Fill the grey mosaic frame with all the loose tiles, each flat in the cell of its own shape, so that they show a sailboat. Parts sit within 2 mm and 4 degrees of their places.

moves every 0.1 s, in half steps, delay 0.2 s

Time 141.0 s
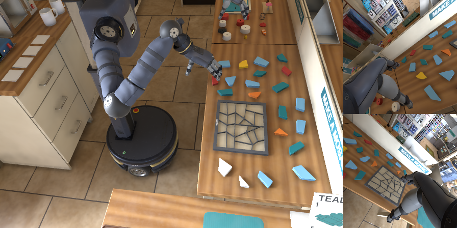C550 R516671444500600500599500487096t515488623i521606624m504606625r487607622l472604602e439667407 L559672542500600500401500513096t515512623i521394624m504394625r487393622l472396602e512647620

hold
R500496500 L500496500
R500484500e500484500 L500484500e500484500
R500470500e498468501 L500470500e500470500
R498458501e498456499 L498458501e500458500
R498450501e506458500 L498450501e499454498
R500456500e507466502 L500456500e499460498
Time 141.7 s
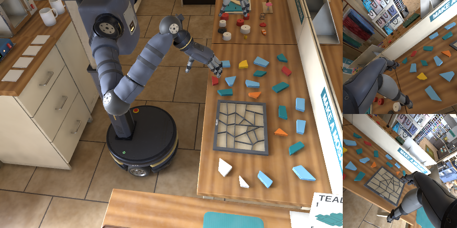C550 R516667444500600500599500487096t515488623i521606624m504606625r487607622l472604602e439664407 L559668542500600500401500513096t515512623i521394624m504394625r487393622l472396602e512643620

R501460502e502464501 L500458500e500462500
R500460500e498458501 L500462500e501460502
R500454500e500456500 L501456502e500456500
R498456501e500456500 L499456502e500456500
R498460501e500458500 L498458501e500458500
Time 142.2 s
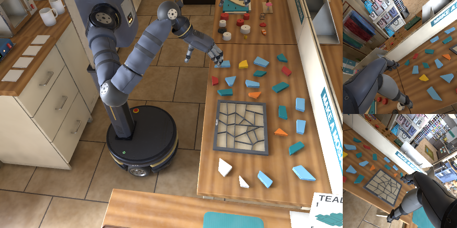C550 R516655444500600500599500487096t515488623i521606624m504606625r487607622l472604602e440652407 L559656542500600500401500513096t515512623i521394624m504394625r487393622l472396602e512631620

R500464500e498462501 L500464500e500462500
R502462499e498460501 L502462499e500462500
R500468500e493458498 L500468500e501462502
R498480501e493472498 L498480501e501476502
Re496488499
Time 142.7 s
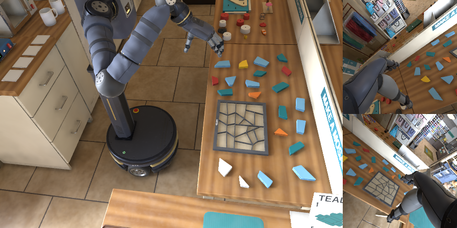C550 R516643444500600500599500487096t515488623i521606624m504606625r487607622l472604602e440641407 L559645542500600500401500513096t515512623i521394624m504394625r487393622l472396602e512620620

hold
hold
hold
B500500494
B500500483
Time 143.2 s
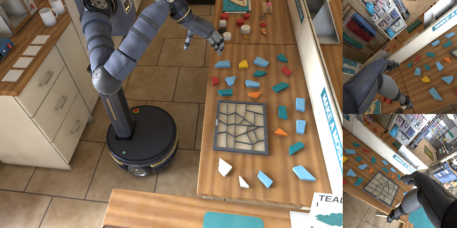C550 R516641444500600500599500487096t515488623i521606624m504606625r487607622l472604602e438637406 L559642542500600500401500513096t515512623i521394624m504394625r487393622l472396602e512617620

B500500468
L498498494 B500500454
R496500495 B500500444
R496500495 L498500494 B500500436
B500500431
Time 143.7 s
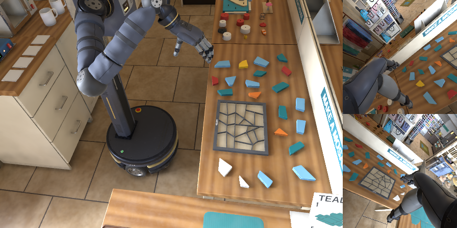C550 R504641433500600500597500476096t515488623i521606624m504606625r487607622l472604602e426637404 L558642525500600500403500524096t515512623i521394624m504394625r487393622l472396602e518617610

R498498501 L498498501 B500500429
L498498501 B500500430
B500500434
B500500441
B500500450
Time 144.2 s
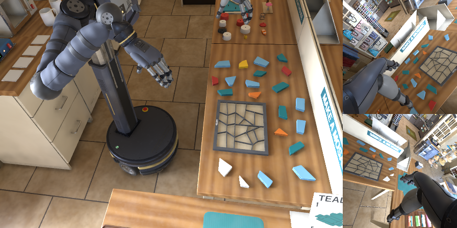C550 R471641411500600500587500451096t515488623i521606624m504606625r487607622l472604602e389637404 L547642486500600500413500549096t515512623i521394624m504394625r487393622l472396602e532617579

B500500462
R503500503 L504500505 B500500475
B500500489
R505498505 L504500505 B504500492
B512500483
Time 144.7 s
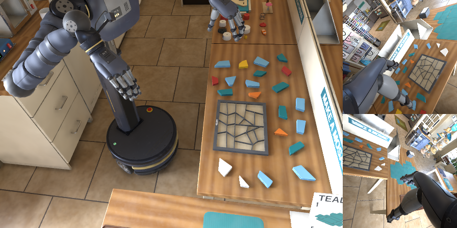C550 R450641403500600500579500438096t515488623i521606624m504606625r487607622l472604602e365637410 L537642465500600500421500561096t515512623i521394624m504394625r487393622l472396602e536617557

R503500497 B522499468
R501506489 B530499454
L500504485 B537498445
R498504492 B543498436
B546497431
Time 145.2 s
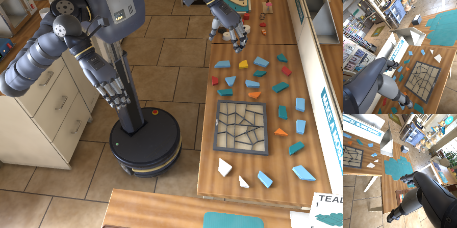C550 R443640392500600500571500430096t515488623i521606624m504606625r487607622l472604602e359637409 L535642445500600500429500570096t515512623i521394624m504394625r487393622l472396602e544617539

B547497428
B546497430
B544497434
B540498441
B534498451
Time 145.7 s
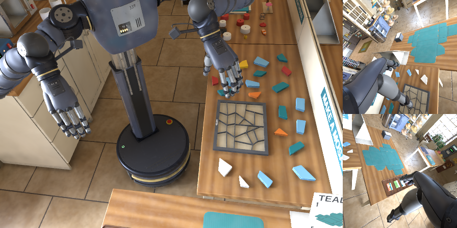C550 R419641370500600500550500413096t515488623i521606624m504606625r487607622l472604602e343637409 L522642396500600500450500587096t515512623i521394624m504394625r487393622l472396602e555617486

B526499461
B517499474
R502496508 B508499489
R504496507 L503496510
hold
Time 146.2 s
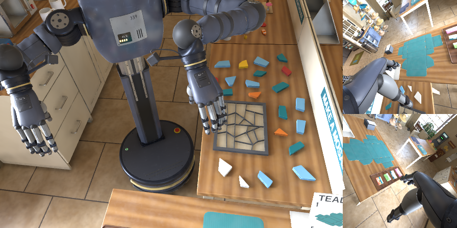C550 R403641360500600500537500407096t515488623i521606624m504606625r487607622l472604602e333637411 L509643370500600501463500593096t515512623i521394624m504394625r487393622l472396602e555616449

hold
hold
L499502496
hold
hold
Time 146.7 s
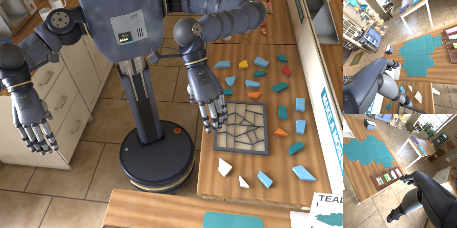C550 R404641360500600500536500407096t515488623i521606624m504606625r487607622l472604602e333637410 L510642370500600500464500593096t515512623i521394624m504394625r487393622l472396602e555617449

hold
hold
B500500500
Li499500500m500504500
Li498500500m500524497r500516501l500505502
